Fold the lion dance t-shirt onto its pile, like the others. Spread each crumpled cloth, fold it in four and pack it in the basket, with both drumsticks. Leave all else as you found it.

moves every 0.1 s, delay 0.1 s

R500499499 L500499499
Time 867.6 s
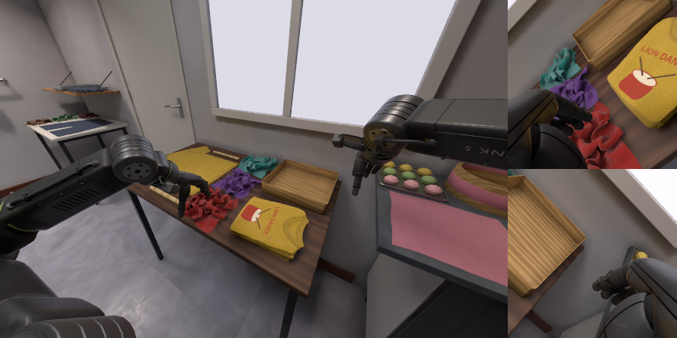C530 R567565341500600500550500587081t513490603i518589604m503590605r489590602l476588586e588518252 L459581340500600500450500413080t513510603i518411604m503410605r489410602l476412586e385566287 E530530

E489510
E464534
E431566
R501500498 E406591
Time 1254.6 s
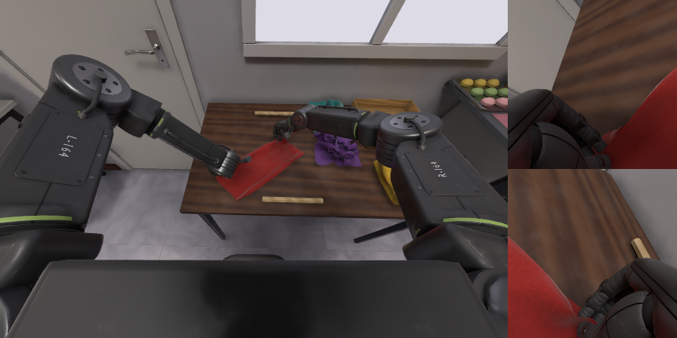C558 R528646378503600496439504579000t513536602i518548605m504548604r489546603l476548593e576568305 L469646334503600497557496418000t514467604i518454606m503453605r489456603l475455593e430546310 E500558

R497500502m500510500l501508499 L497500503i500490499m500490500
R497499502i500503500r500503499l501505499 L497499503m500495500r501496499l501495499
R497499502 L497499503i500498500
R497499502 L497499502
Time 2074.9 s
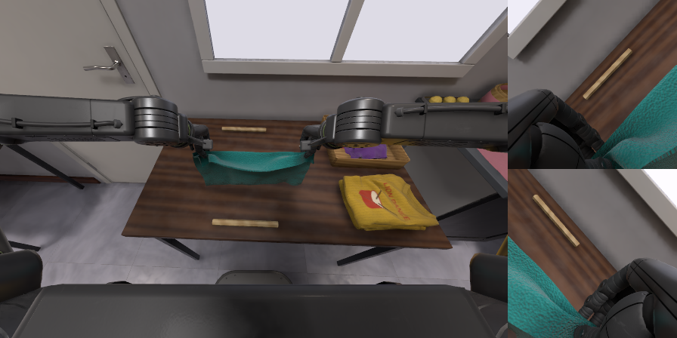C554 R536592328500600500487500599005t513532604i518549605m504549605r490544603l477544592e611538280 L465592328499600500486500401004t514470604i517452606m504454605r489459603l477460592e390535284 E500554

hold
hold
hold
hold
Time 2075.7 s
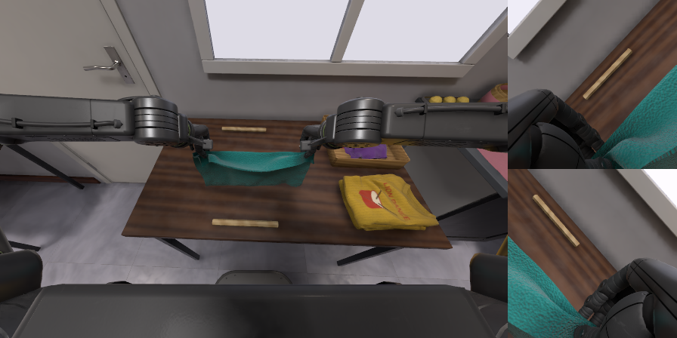C554 R536592328500600500487500599005t513532604i518549605m504549605r490544603l477544592e611538280 L465592328499600500486500401004t514470604i517452606m504454605r489459603l477460592e390535284 E500554

hold
hold
hold
hold
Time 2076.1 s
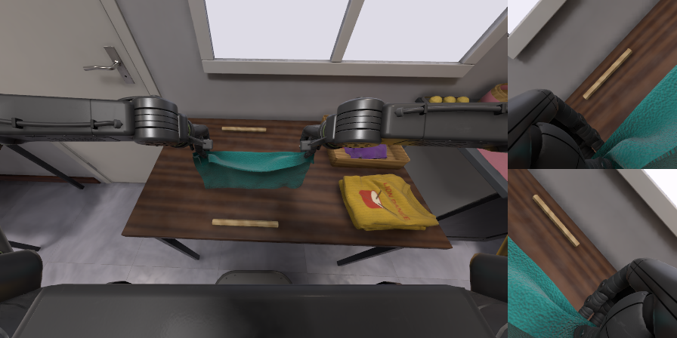C554 R536592328500600500487500599005t513532604i518549605m504549605r490544603l477544592e611538280 L465592328499600500486500401004t514470604i517452606m504454605r489459603l477460592e390535284 E500554

hold
hold
hold
hold
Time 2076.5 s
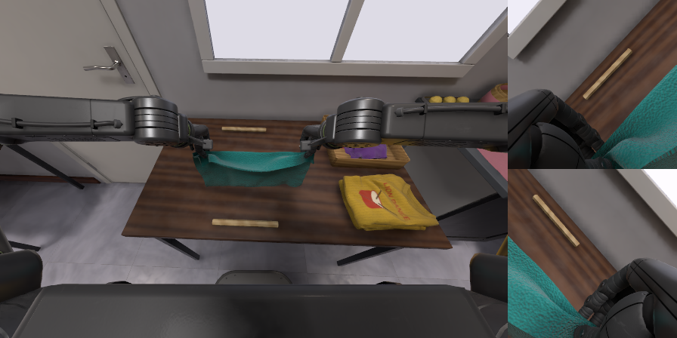C554 R536592328500600500487500599005t513532604i518549605m504549605r490544603l477544592e611538280 L465592328499600500486500401004t514470604i517452606m504454605r489459603l477460592e390535284 E500554

hold
hold
hold
hold
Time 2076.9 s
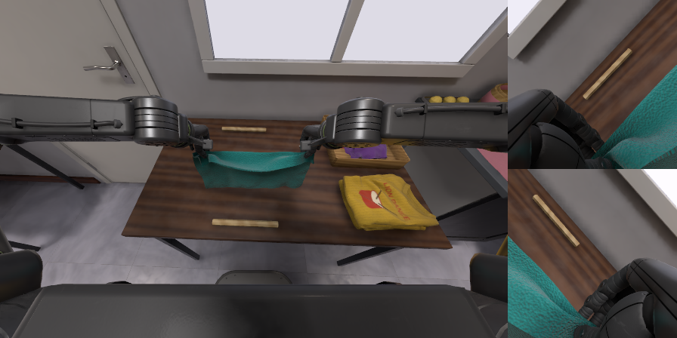C554 R536592328500600500487500599005t513532604i518549605m504549605r490544603l477544592e611538280 L465592328499600500486500401004t514470604i517452606m504454605r489459603l477460592e390535284 E500554

hold
hold
hold
hold
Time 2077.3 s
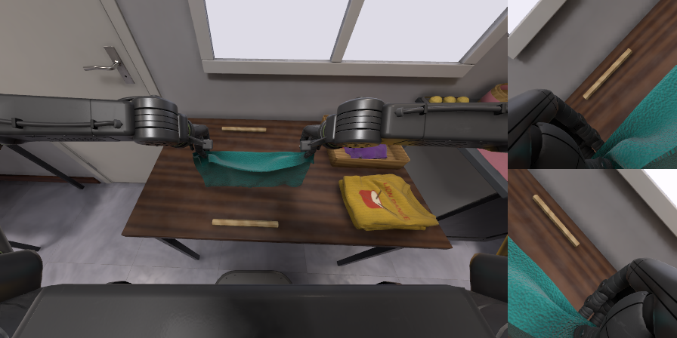C554 R536592328500600500487500599005t513532604i518549605m504549605r490544603l477544592e611538280 L465592328499600500486500401004t514470604i517452606m504454605r489459603l477460592e390535284 E500554

hold
hold
hold
hold
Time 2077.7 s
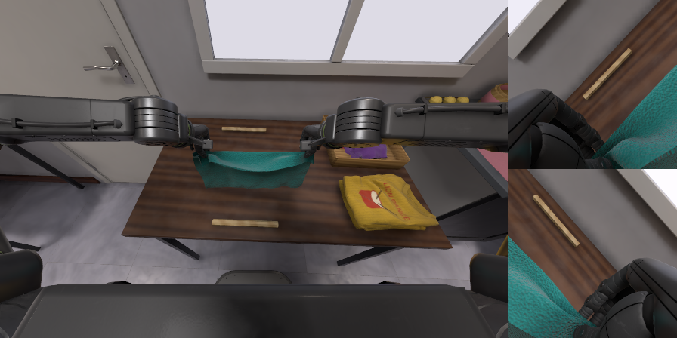C554 R536592328500600500487500599005t513532604i518549605m504549605r490544603l477544592e611538280 L465592328499600500486500401004t514470604i517452606m504454605r489459603l477460592e390535284 E500554

hold
hold
hold
hold
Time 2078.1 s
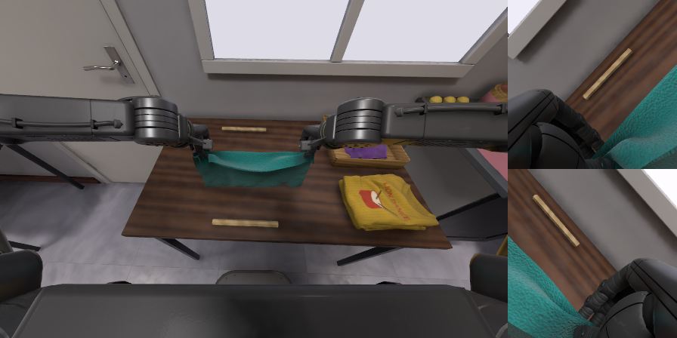C554 R536592328500600500487500599005t513532604i518549605m504549605r490544603l477544592e611538280 L465592328499600500486500401004t514470604i517452606m504454605r489459603l477460592e390535284 E500554

hold
hold
hold
hold
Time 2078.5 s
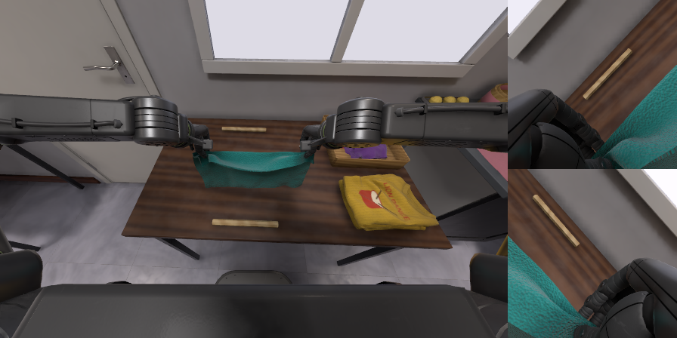C554 R536592328500600500487500599005t513532604i518549605m504549605r490544603l477544592e611538280 L465592328499600500486500401004t514470604i517452606m504454605r489459603l477460592e390535284 E500554

R500503501 L500503501500500499500
R499506503 L500507503
R499511506 L499511505
R499513507501499500500 L499514507
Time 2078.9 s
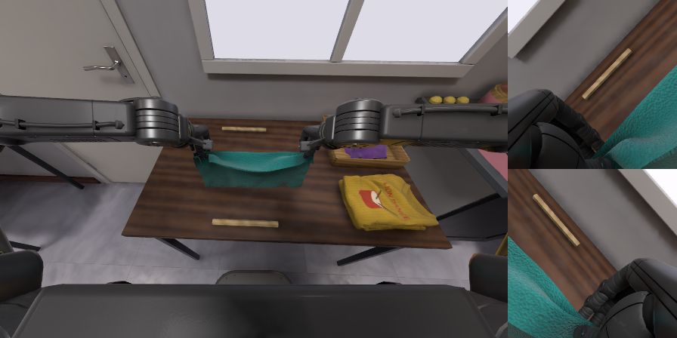C554 R536593328500600500487500599005t513532604i518549605m504549605r490544603l477544592e611538281 L465593329500600500486499401004t514470604i517452606m504454605r489459603l477460592e389536284 E500554

R499516509 L499516508
R500517510 L500517509
R500519511 L500519510501500499500
R500521511500500500500 L500521511
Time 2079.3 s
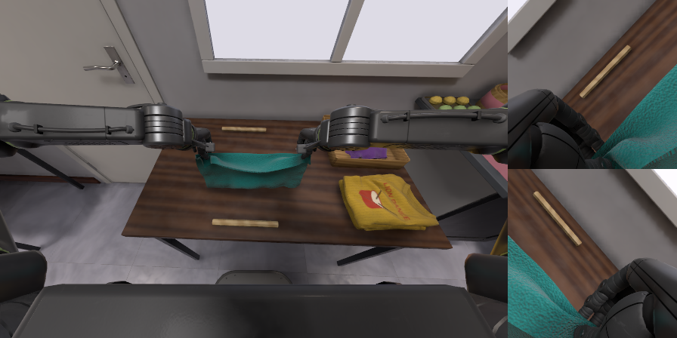C554 R536598331500600500486500599005t514532604i518549605m504549605r490544603l477544592e610540282 L465598332500600499486499401004t514470604i517452606m504454605r489459603l477460592e390538285 E500554

R500522512e495507508 L499523511
R500523512 L500524512
R500523514 L500523513
R500523515 L500524515
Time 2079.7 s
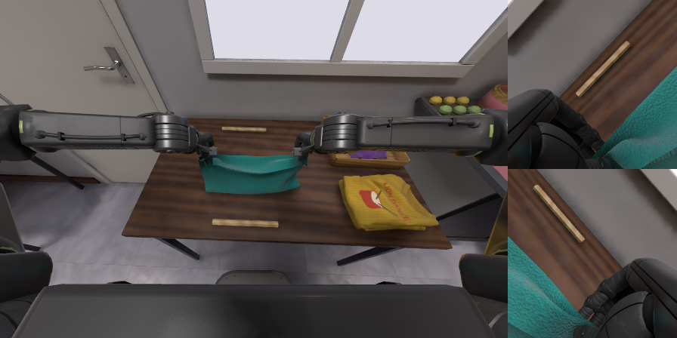C554 R536605335500600500486500599005t514532604i518549605m504549605r490544603l477544592e608543284 L465605335501600500486500401004t514470604i517452606m504454605r489459603l477460592e391542287 E500554

R500523517 L500523518e509509510
R500523519 L499522520
R500522521 L499522521
R500521522 L500521522
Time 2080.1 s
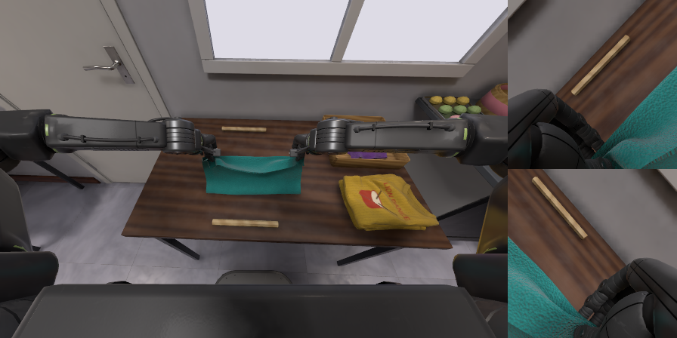C554 R536611340500600500486500599005t514532604i518549605m504549605r490544603l477544592e606546287 L465611340501600500486500401004t514470604i517452606m504454605r489459603l477460592e393545290 E500554

R500521523 L500521522
R500521523e486508513 L500521523
R501520524 L500520523
R501520524 L500520523
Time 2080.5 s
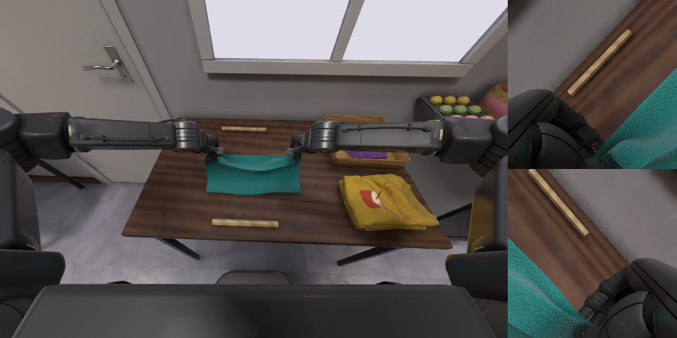C554 R536619348500600500486500599005t514532604i518549605m504549605r490544603l477544592e603550290 L465619348501600500486500401004t514470604i517452606m504454605r489459603l477460592e396548293 E500554

R500520524 L500520524
R500520524500500500500 L500519524500500500500
R500518524499500500500 L500518524499500501500
R500518523498500499500 L500518523498500501500
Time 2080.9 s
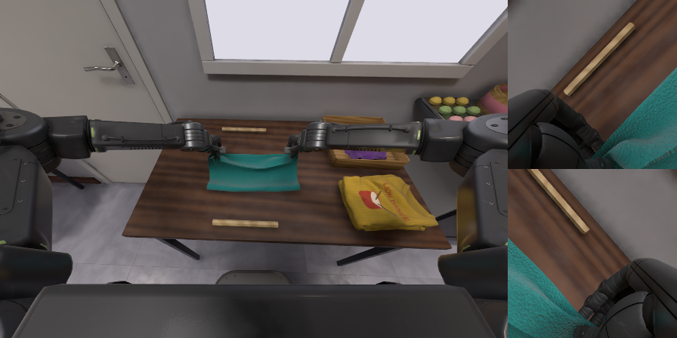C554 R536626355500600500486500599005t514532604i518549605m504549605r490544603l477544592e599553294 L465626356501600499485499401004t514470604i517452606m504454605r489459603l477460592e400552296 E500554

R500518517497500499500 L500518517497500501500
R500518510496500499500 L500518510496500501500
R500518501495500499500 L500517501495500501500
R500516495493500499500 L500517495493500501500e510503506
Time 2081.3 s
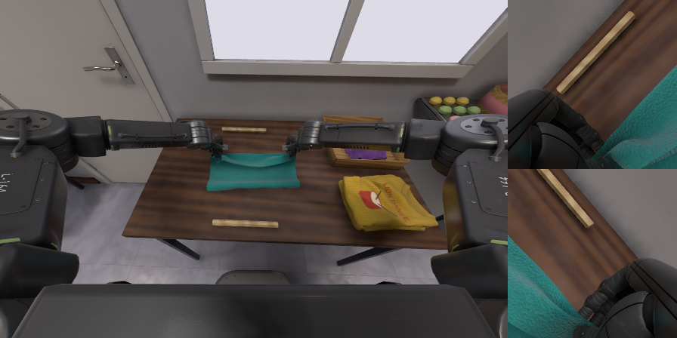C554 R536631360501600496486504599005t514532604i518549605m504549605r490544603l477544592e595556297 L465631361500600496485496401004t514471604i517452606m504455605r489459603l477460592e405555299 E500554

R500515490493500499500 L500515490493500501500
R500513488494500499500 L500513488494500500500
R500511487496500499500 L500511487496500500500
R500509487497500500500i499488495 L500509487497500500500r500502500
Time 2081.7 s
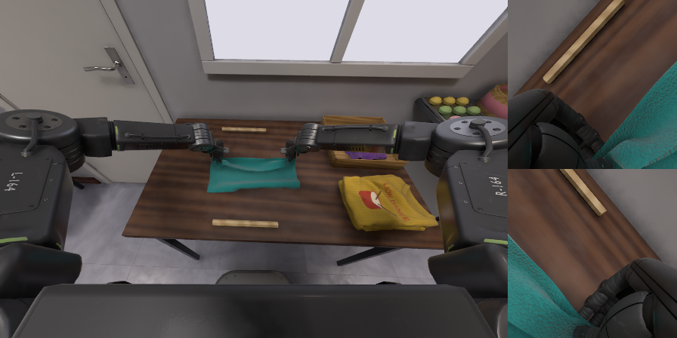C554 R536636358502599489486511598005t514531604i518548605m504549605r490544603l477544592e593558298 L465637358499599489485489402004t514471604i517453606m504455605r489459603l477460592e407556300 E500554

R500505490 L500505490
hold
R500501497499500500500
R500500498e496498503 L500500498r501502499
